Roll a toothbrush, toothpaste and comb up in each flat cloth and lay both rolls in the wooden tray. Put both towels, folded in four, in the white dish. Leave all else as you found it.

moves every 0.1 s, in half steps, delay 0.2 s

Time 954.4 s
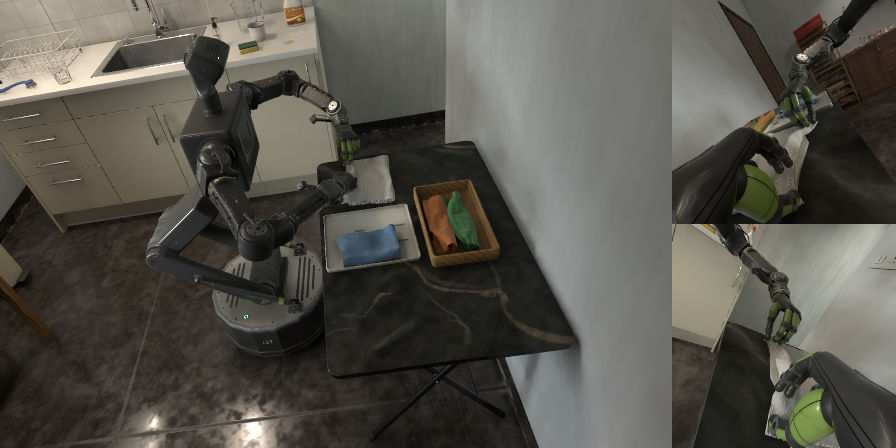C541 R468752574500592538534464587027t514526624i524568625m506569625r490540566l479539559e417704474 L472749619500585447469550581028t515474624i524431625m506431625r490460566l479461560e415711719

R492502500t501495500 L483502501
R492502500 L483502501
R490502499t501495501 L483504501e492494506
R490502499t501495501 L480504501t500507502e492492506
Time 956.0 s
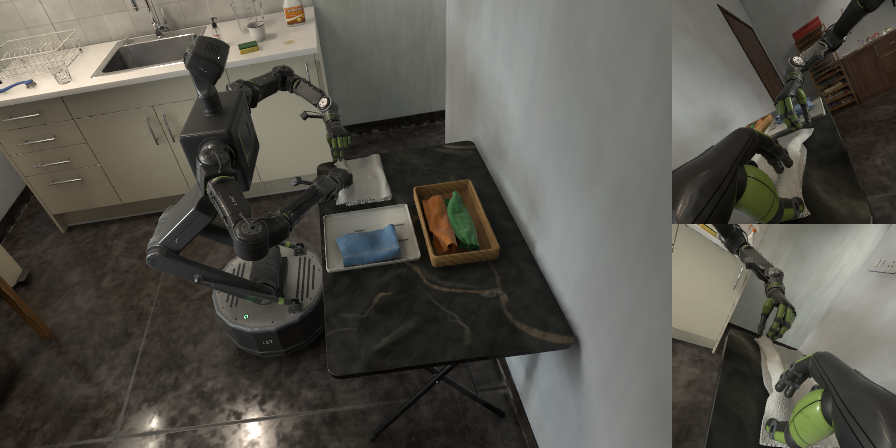C541 R465746573500593537535465587032t516522625i524568625m506569625r490540566l479539559e415701472 L464744619500586448467549581040t516483625i524429625m506429625r490460566l479461560e412705722

R504478484486518506500 L508482480519474509500e535446489
R507480481487518505500 L511484477519474512500i500499500
R507480481487516505500 L513486474519474512500
R505482483487516505500 L513490474520474511500
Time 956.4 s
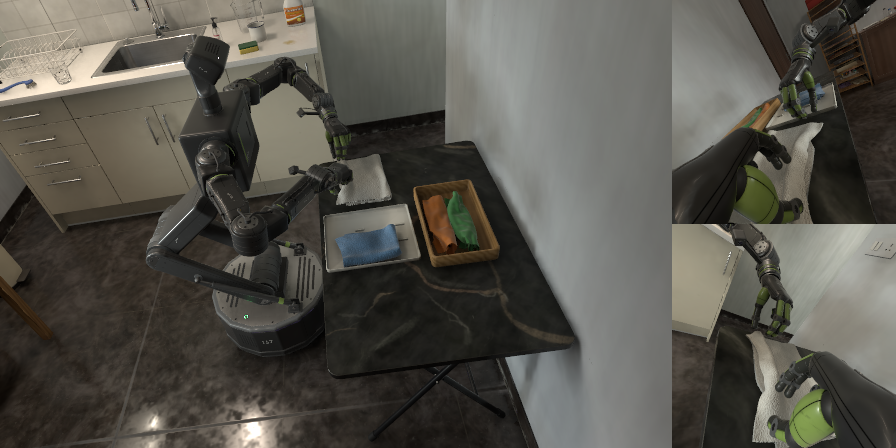C541 R466741570501596528547475585029t515525624i524568625m506569625r490540566l479539559e415696471 L466741616502592461450535579044t515483625i524424625m506424625r490460566l479461560e419695720

R504486484486516503500 L513492474519472509500
R502488489486514503500 L509494476517470508500
R503488491487512502500 L506496479517468505500
R501490493489510500500 L506500479517468502500
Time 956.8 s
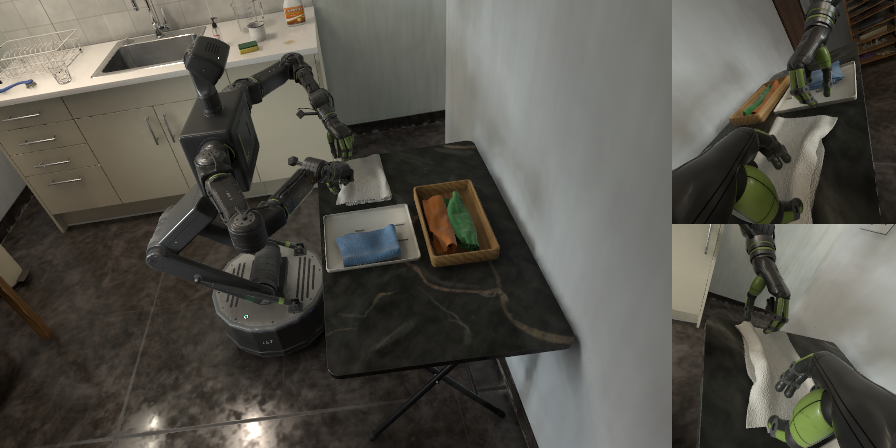C541 R468738566501598518558485580029t515525624i524568625m506569625r490540566l479539559e416693472 L469739611500597475432519571044t515483625i524424625m506424625r490460566l479461560e430693712

R501492493489510500500 L506500479517468502500
R501492493487512502500 L505502477516468504500
R500492494487512502500e513484507 L505504477516468504500e552486433
R500494497489510500500e514484508 L505506477519468504500e549482431
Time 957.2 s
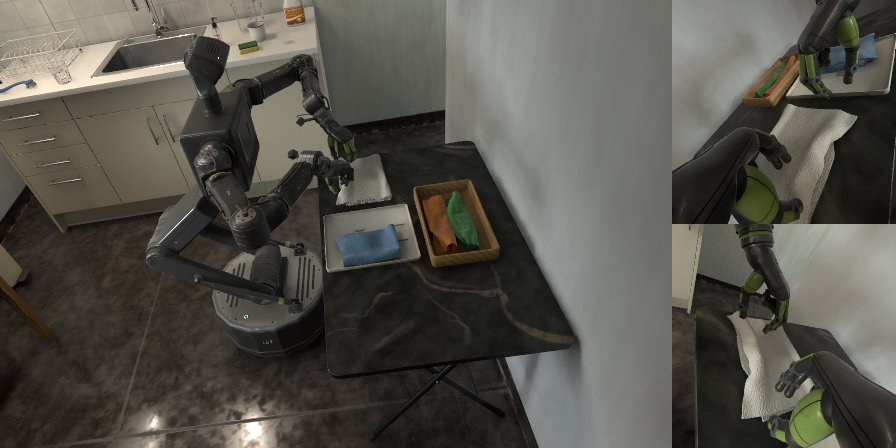C541 R468736564500600509564493576029t515525624i524568625m506569625r490540566l479539559e418691473 L470740607502599488417508555044t515483625i524424625m506424625r490460566l479461560e441692701

R500496497489510500500 L504506479517470502500e543484434
R499498499 L501504487510482501500
hold
hold
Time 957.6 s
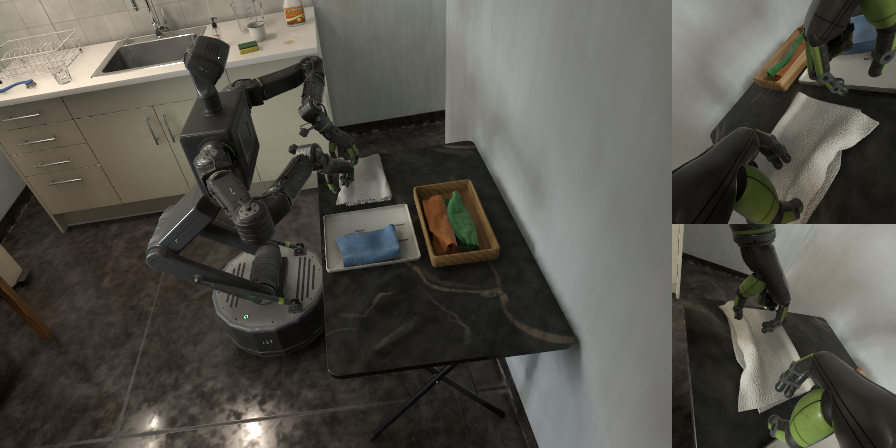C541 R469736562500600500570500571029t515525624i524568625m506569625r490540566l479539559e421689474 L472742602501600500406501535044t515483625i524424625m506424625r490460566l479461560e449689688

hold
hold
R500498500500502500500 L497500500
L499508501
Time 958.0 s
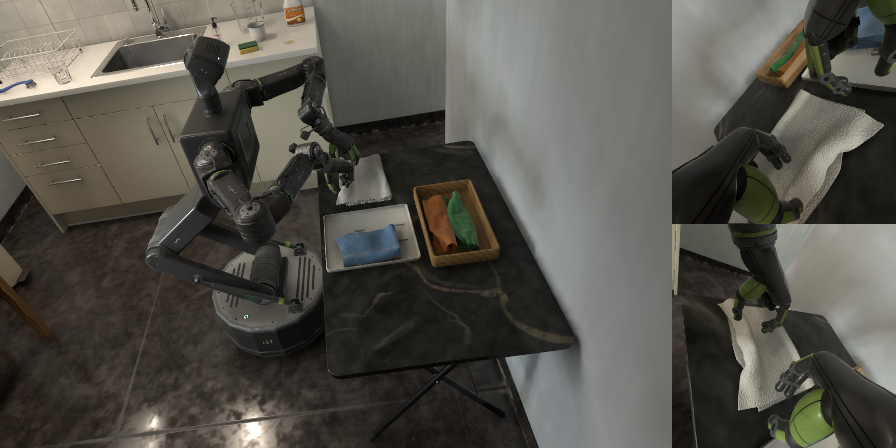C541 R469736562500600500570500571029t515525624i524568625m506569625r490540566l479539559e421689474 L472741602500600500406500534044t515483625i524424625m506424625r490460566l479461560e449689688

L502520504
L504526504
L503526503
L500522503
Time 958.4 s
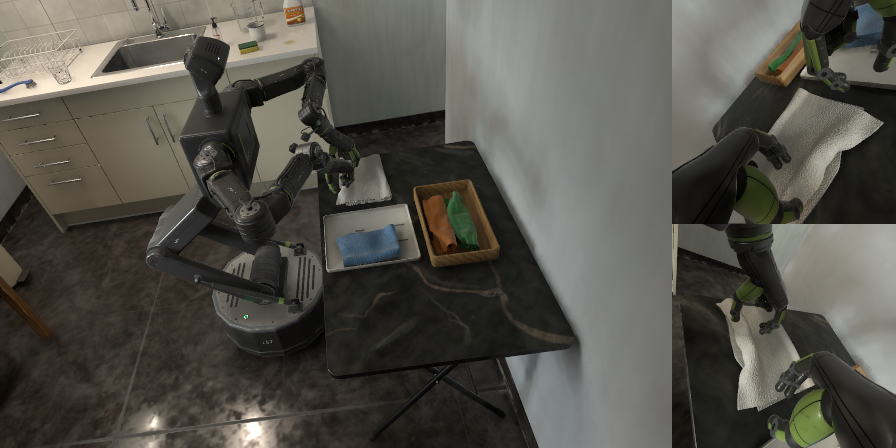C541 R469736562500600500571500571029t515525624i524568625m506569625r490540566l479539559e421689474 L472745602500600500406500534044t515483625i524424625m506424625r490460566l479461560e449691688

L499516501500500500500
L499512501
L499510501
hold
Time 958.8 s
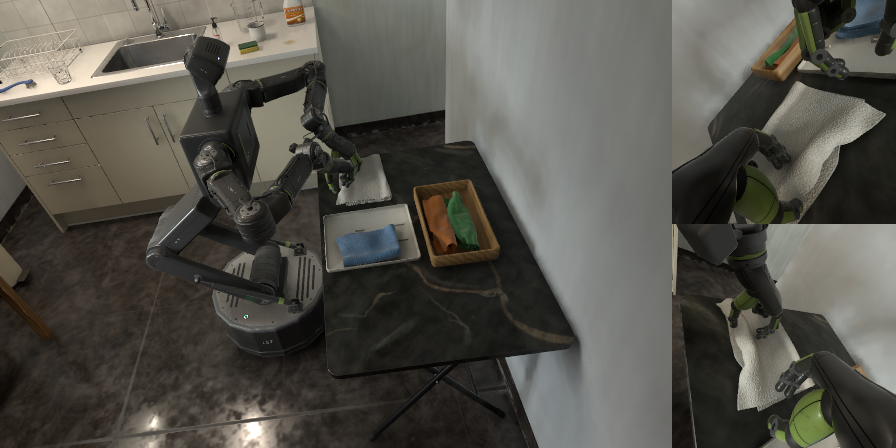C541 R469736562500600500571500571029t515525624i524568625m506569625r490540566l479539559e421689474 L473749603500600500406500534044t515483625i524424625m506424625r490460566l479461560e449694688

hold
Lt500494500i500505500m500505500
hold
Li500505500m500505500
